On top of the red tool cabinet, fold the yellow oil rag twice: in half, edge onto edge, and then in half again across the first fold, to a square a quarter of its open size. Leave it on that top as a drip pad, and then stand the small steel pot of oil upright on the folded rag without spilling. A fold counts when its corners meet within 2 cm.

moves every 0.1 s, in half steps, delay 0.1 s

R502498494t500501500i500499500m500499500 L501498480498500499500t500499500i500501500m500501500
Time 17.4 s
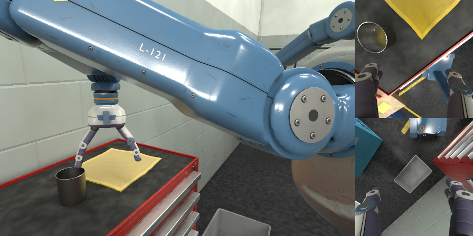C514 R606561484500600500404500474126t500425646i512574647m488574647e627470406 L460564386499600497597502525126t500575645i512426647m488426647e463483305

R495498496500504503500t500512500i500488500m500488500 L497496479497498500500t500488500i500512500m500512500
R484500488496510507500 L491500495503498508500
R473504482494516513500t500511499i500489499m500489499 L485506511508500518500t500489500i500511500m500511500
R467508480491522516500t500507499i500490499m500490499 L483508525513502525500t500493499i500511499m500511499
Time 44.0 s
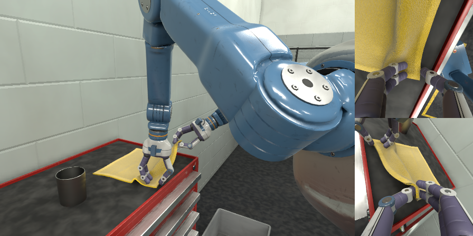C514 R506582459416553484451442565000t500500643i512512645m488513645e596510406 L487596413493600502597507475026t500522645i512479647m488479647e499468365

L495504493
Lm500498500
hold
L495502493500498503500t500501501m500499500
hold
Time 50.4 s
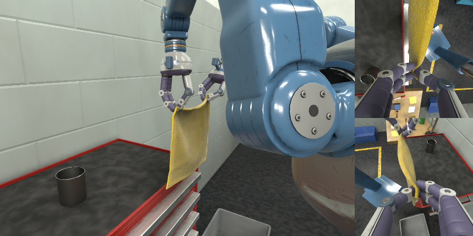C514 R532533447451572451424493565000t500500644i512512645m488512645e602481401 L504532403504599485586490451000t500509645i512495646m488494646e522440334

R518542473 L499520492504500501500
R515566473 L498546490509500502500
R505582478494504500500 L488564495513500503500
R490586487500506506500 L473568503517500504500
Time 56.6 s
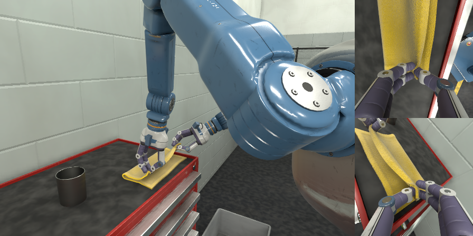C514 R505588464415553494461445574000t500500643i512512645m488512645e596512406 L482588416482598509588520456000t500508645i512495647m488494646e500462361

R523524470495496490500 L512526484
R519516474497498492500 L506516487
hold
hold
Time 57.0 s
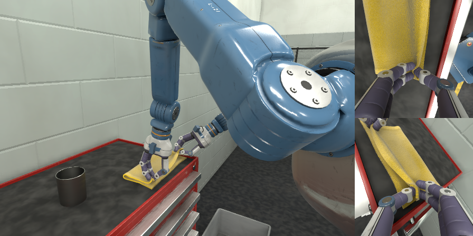C514 R508592463420559492456450574000t500500643i512512645m488512645e596514406 L485593415482598509587520456000t500508645i512495647m488494646e502464364

hold
Li500521489
R511500475t500511492i500489495m500488495 Lt500483490i500512493m500512494
Rt500492499i500501499m500500499 Lt500500497i500496498m500496499
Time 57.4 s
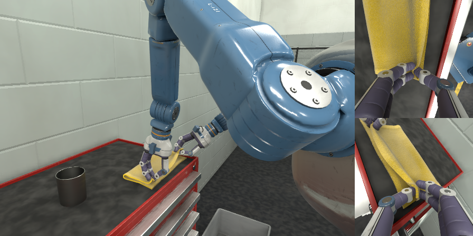C514 R508592463420560492455450574000t500500643i512512645m488512645e596514406 L485593415482598509588520456000t500508645i512495647m488494646e502464364

Rt500478502i500509501m500509501 Lt500513500i500485500m500486501
Rt500476503i500512502m500511502 Lt500516501i500483501m500484501
Rt500481503m500510502 Lt500516502i500485501m500485501
Rt500493501i500505501m500505501 Lt500507501i500493500m500493500
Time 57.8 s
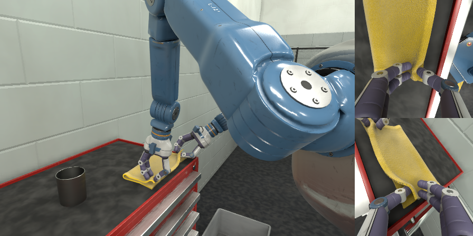C514 R508592463420560492455450574017t500483645i512518646m488518646e596514406 L485593415482598509588520456017t500518645i512484646m488484646e502464364

Rt500499500i500501500m500501500 Lt500501500i500498500m500498500
Lm500501500
Li500501500
Lt500499500
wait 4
R512498474
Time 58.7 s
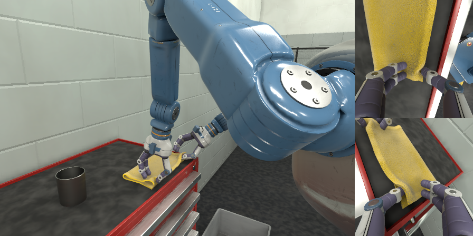C514 R508592463420560492455450574028t500477646i512522646m488522647e596514406 L485593415482598509587520456028t500523645i512478647m488478647e502464364

hold
hold
R510498477
hold
R511496478 L499498489499500502500
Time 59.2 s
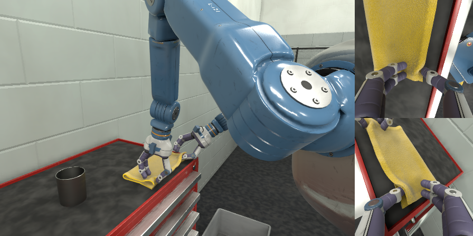C514 R508592462420560492455450574028t500477646i512522646m488522647e596513406 L485593415482598509587520456028t500523645i512478647m488478647e502464364

R518486476 L503488484499504502500
R525472474499500502500 L507474482499510502500
R528462477 L505466485497518500500
R527456481 L502462489496526499500
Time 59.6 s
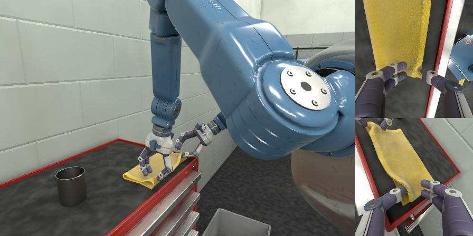C514 R510588462420559493456450574028t500477646i512522646m488522647e596508406 L486590414482598509585520451028t500523645i512478647m488478647e503462362

R529460488498498499500 L498466490494532498500
R532466490500498497500 L492474491494536498500t500503500i500497500m500497500
R536472494500500494500 L489486491496538499500
R542476497499500492500 L489496491496538499500t500503500i500497500
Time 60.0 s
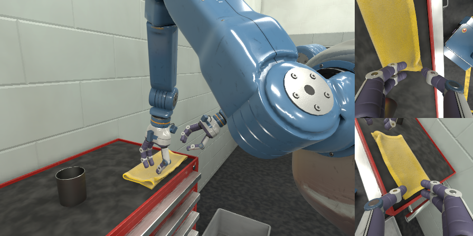C514 R516581462421561493455450574028t500477646i512522646m488522647e597498405 L486583414486599510571516431031t500524645i512477647m488477647e501458357

R545478499501498490500 L489498491496536499500
R544480501501498490500 L489500491496536499500
R543480502501500490500 L489500488497536497500
R543478502501500490500 L489500488497538497500
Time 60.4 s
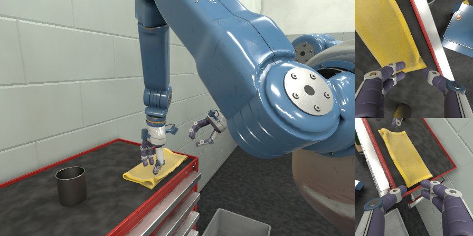C514 R526577465426566493452454574028t500477646i512522646m488522647e600491405 L484583413491599510549513414035t500526646i512475647m488475647e497459354

R543480500501498490500 L488498490498536499500
R544480501501498490500 L488498490497536500500
R544480504501500490500 L489498488497538500500
R543480502501500490500 L491498489498536499500
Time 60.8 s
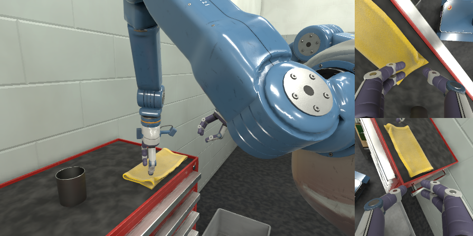C514 R535574467431572494448457574028t500477646i512522646m488522647e604485405 L482583413495599510523511403035t500526646i512475647m488475647e492461351

R543478502501498490500 L491498489500536500500
R543480502501498490500 L489498488500538500500
R541480504501500490500 L489498488500538500500
R541480504502500491500 L489498488501536498500
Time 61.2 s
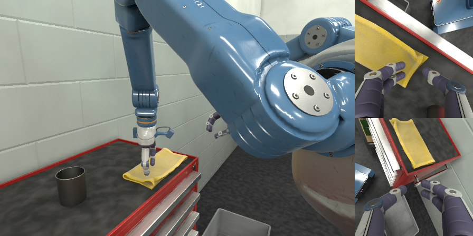C514 R545570470437577494445461574028t500477646i512522646m488522647e608480405 L481583413500599511495511401035t500526646i512475647m488475647e488463349

R544480504502500491500 L489500488501536498500
R541482504501500490500 L489498488500536500500
R541482504501498490500 L489498488500536500500
R539482504501498490500 L492498488501532498500
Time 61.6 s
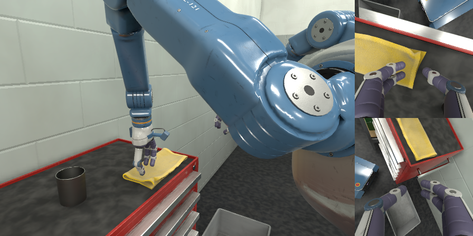C514 R554567472443582495443464574028t500477646i512522646m488522647e612476405 L479583413504599512468512406035t500526646i512475647m488475647e484465346

R530484502501500493500 L492498488500526500500
R523488498501500496500 L492498488500520500500
R512492495
hold
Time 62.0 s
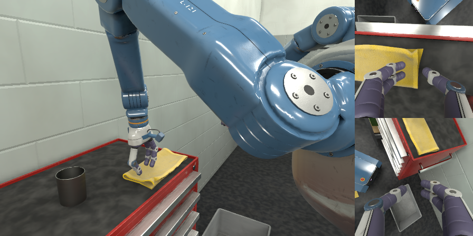C514 R560564474446584495441466573028t500477646i512522646m488522647e616474404 L478584413507599512452514414035t500526646i512475647m488475647e482466345

hold
hold
R500498494500500500500
L496500489
L495520493500502500500
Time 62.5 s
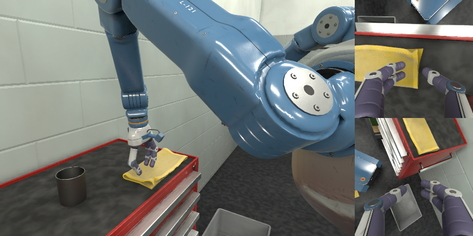C514 R560564474447585495441467573028t500477646i512522646m488522647e616474405 L478584413507599512452514414035t500526646i512475647m488475647e482466345

L493542499500504500500
L493552499
L495548496500502503500
L497528492
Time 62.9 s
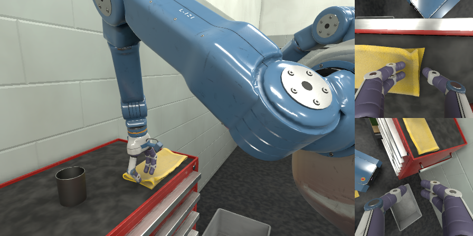C514 R560564474447585496441467573028t500477646i512522646m488522647e616474405 L477593415508599511450514415035t500526646i512475647m488475647e482470351

hold
R501496490 L499498489500498500500
hold
hold
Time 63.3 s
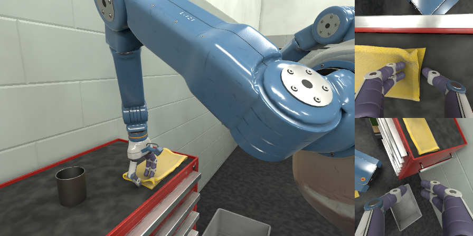C514 R560564474447585496441467573028t500477646i512522646m488522647e616474404 L477595415507599512449514415034t500526645i512475647m488475647e482472353

hold
L498500487
hold
Lt500501501
L498502490
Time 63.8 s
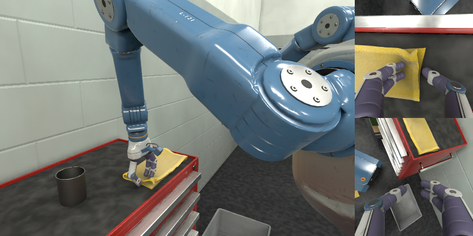C514 R560564474447585495441467573028t500477646i512522646m488522647e616474404 L477595415507599512449514415034t500526645i512475647m488475647e482472353

Lt500502501
hold
hold
Lt500496500i500505500m500505500
Lt500495500
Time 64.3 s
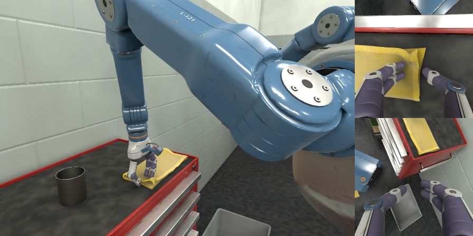C514 R560564474447585496441467573028t500477646i512522646m488522647e616474404 L477595415507599511449513415034t500526645i512475647m488475647e483472354

Li500505500m500505500
L498500490t500495500i500505500m500505500
Lt500496500i500505500m500505500
L499500489t500495500i500505500m500505500
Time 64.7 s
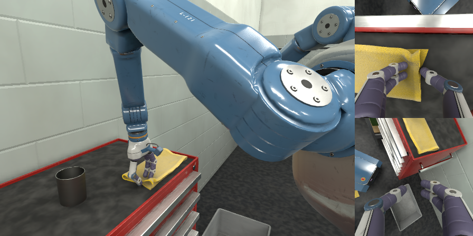C514 R560564474447585495441467573028t500477646i512522646m488522647e616474404 L477595415507599512449514415024t500521645i512480647m488480647e482472354

L498502487t500495500i500505500m500505500
Lt500496500i500505500m500505500
Lt500496500i500505500m500506500
Lt500496500i500506500m500506500
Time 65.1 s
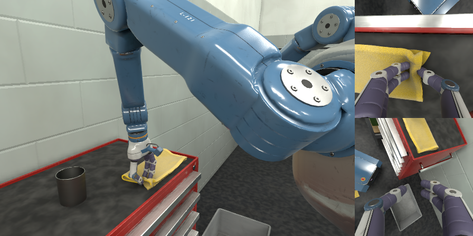C514 R560564474447585496441467573028t500477646i512522646m488522647e616474404 L477595415507599512449514415014t500516645i512485647m488484647e482472353

Lt500495500i500506500m500506500
L498502487t500495500i500506500m500506500
Lt500495500i500506499m500506499
Lt500495500i500506499m500507499
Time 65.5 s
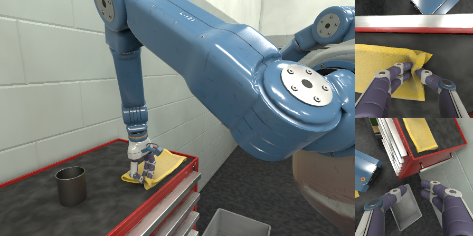C514 R561564474447584495441467573028t500477646i512522646m488522647e616474404 L477595415507599512449514415005t500511646i512489647m488489647e482472353

Lt500494499i500506499m500502499
Lt500498499i500502499m500503499
Lt500488494i500510496m500511496
Lt500478488i500517492m500519492
Lt500472483i500523489m500524488
Li500522489
Lt500474484
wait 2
L495484485
L493466484500498500500
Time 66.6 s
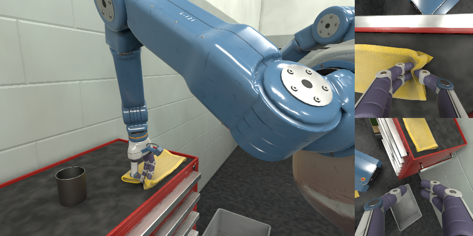C514 R561564474447584495441467573028t500477646i512522646m488522647e616474404 L477595415507599512449514415000t500508645i512492646m488491647e482472353

L492450485
L493442486
L496440489496498502500
L498440496490498505500
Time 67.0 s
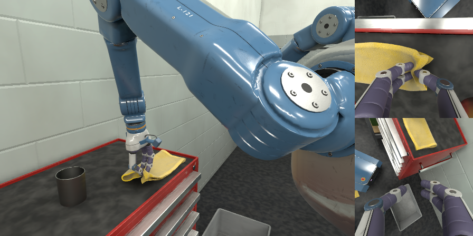C514 R560564474447585495441467573028t500477646i512522646m488522647e616474404 L476587415508599513450515415000t500508645i512492646m488492647e481468347

L500442506488498508500
L502446510485498508500
L505454507485498508500
L503460503488498508500
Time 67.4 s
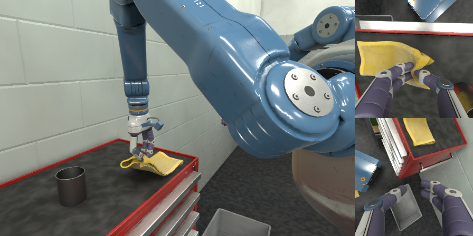C514 R560564474447585495441467573028t500477646i512522646m488522647e616474404 L476575416503600505450506414000t500508645i512492646m488492646e489462348

L500476497
hold
hold
hold
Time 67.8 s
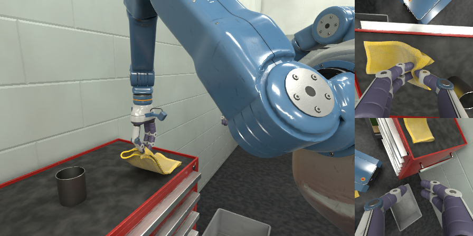C514 R560564474447585495441467573028t500477646i512522646m488522647e616474404 L477570418500600500450500413000t500508645i512492646m488492646e494459351

hold
L500498494
L492498485500500500500
L479498466501500498500
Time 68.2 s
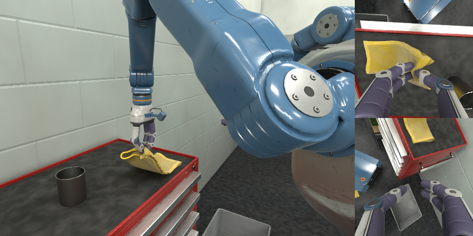C514 R560564474447585495441467573028t500477646i512522646m488522647e616474404 L477570418500600500451500413000t500508645i512492646m488492646e494459351

L468500451504502498500
L462502443505502497500
L462500443505502497500
L466500447503502497500
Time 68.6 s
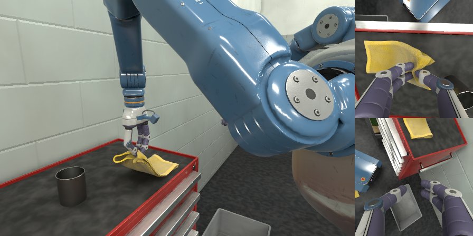C514 R560564474447585495441467573028t500477646i512522646m488522647e616474404 L472570411502600503449504414000t500508645i512492646m488492646e484461340

L477500459
L490498475500500500500
hold
hold
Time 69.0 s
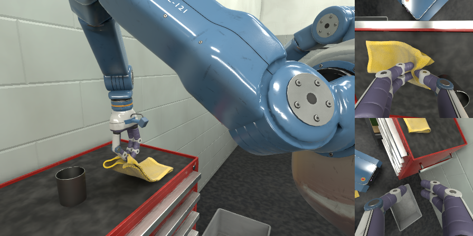C514 R560564474447585495441467573028t500477646i512522646m488522647e616474404 L467571405504600506448507415000t500508645i512492646m488492646e475466330

L500498487
hold
L506496500493500505500
L516494521485502511500
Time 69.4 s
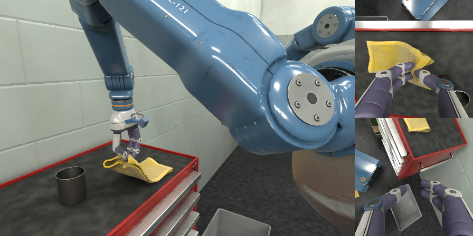C514 R560564474447585495441467573028t500477646i512522646m488522647e616474404 L467571405504600506448507415000t500508645i512492646m488492646e475466330

L527494542479504516500
L537496555473506519500
L537500555472506518500
L533502547472504518500
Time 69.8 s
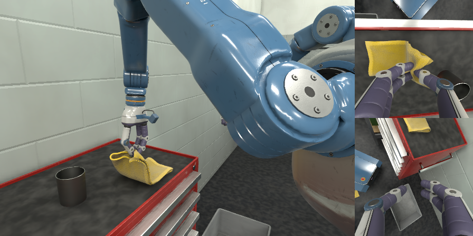C514 R560564474447585496441467573028t500477646i512522646m488522647e616473404 L471570414493599490446488417000t500508645i512493646m488493646e493460352

L531504540470500519500
L530506536472500521500
L533514539472500521500
L533520539475500520500
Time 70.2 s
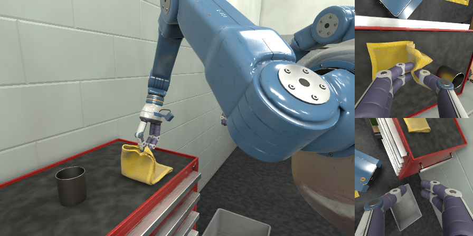C514 R560564474447585496441467573028t500477646i512522646m488522647e616473404 L478571424479593469448462424000t500508645i512493646m488493646e512469373

L532534533473500522500
L533546520472502521500
L528546508477502517500m500520490
L522544495484502513500
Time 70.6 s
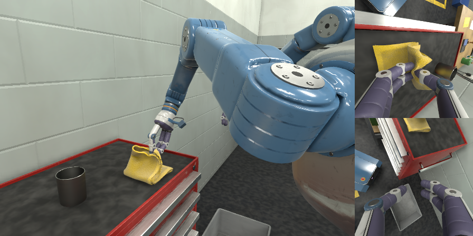C514 R560564474447585496441467573028t500477646i512522646m488522647e616473404 L485578432465580451455440434000t500508645i512493646m488493646e522489387

L517542480488502508500
L513544472489502504500
L512544468492502503500
L510542467492504503500
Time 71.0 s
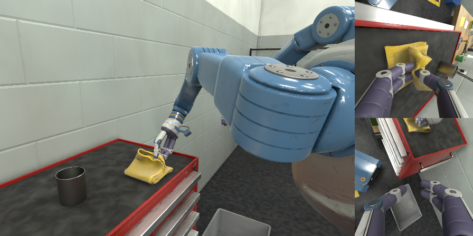C514 R560564474447585496441467573028t500477646i512522646m488522647e616473404 L488585437459575447459433437000t500508645i512493646m488493646e525503391

L509532465
hold
L507514456491500498500
hold
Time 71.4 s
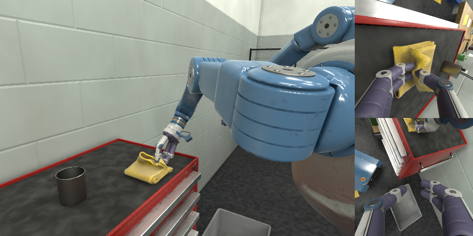C514 R560564474447585495441467573028t500477646i512522646m488522647e616473404 L488589438457574449460433437000t500508645i512493646m488493646e526508392

hold
hold
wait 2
L506514453
L508514451
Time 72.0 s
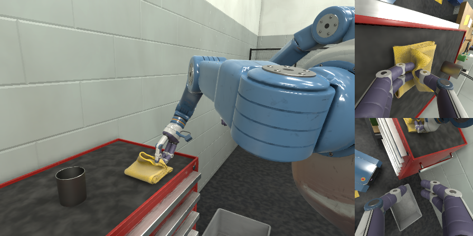C514 R560564474447585495441467573028t500477646i512522646m488522647e616474404 L488589438457575449460434437000t500508645i512493646m488493646e526507392

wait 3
Lt500475485i500518491m500519491
Lt500486491i500509495m500509495
Lt500504498i500494500m500494499
Lt500514500i500485501m500485501
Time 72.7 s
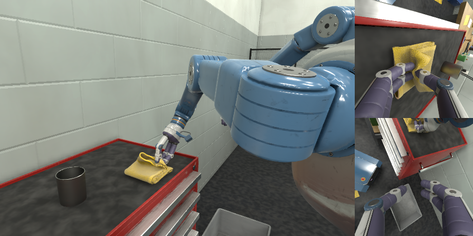C514 R560564474447585495441467573028t500477646i512522646m488522647e616473404 L488590438457575449460434437000t500509645i512493645m488493646e526507392

Lt500515501i500483502m500484502
Lt500513501m500486501
Lt500505500i500495500m500495500
Lt500501500
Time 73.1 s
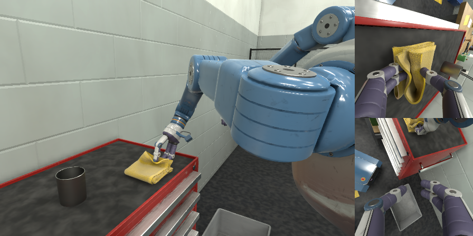C514 R560564474447585495441467573028t500477646i512522646m488522647e616473404 L488590438457575449460434437027t500523645i512478647m488479647e526507392

Lt500499500i500501500m500501500
hold
hold
hold
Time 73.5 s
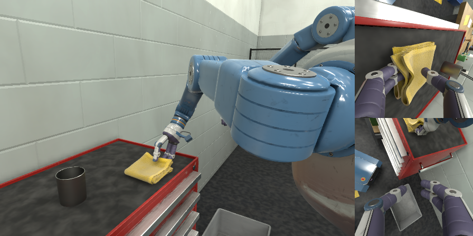C514 R560564474447585495441467573028t500477646i512522646m488522647e616473404 L488590438457575449460434437028t500523645i512478647m488478646e526507392

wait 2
L513512469501502493500
L519510484515502486500
L522504493521502481500
L520494496523502480500
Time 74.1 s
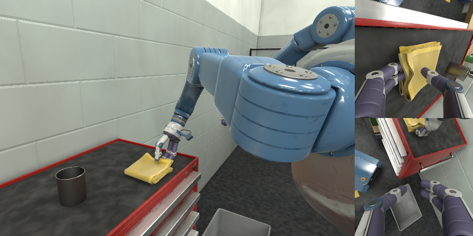C514 R560564474447585495441467573028t500477646i512522646m488522647e616473404 L490590441461582457456443431028t500523645i512478647m488478646e526502391

L514472496523502483500
L507454492520502486500
L494442482523502483500
L484442463524502481500
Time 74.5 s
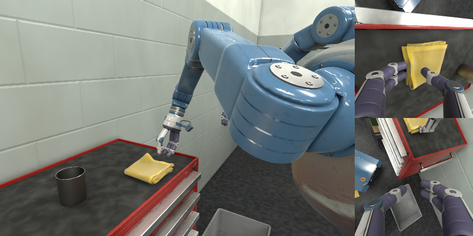C514 R560564474447585495441467573028t500477646i512522646m488522647e616474404 L492582444471592475449463422028t500523645i512478647m488478646e525487387

L476450448526500482500
L471456448528500482500t500506500i500494500m500494500
L475468455523500485500t500518500i500482500m500482500
L482476466516500487500t500529500i500471500m500471500
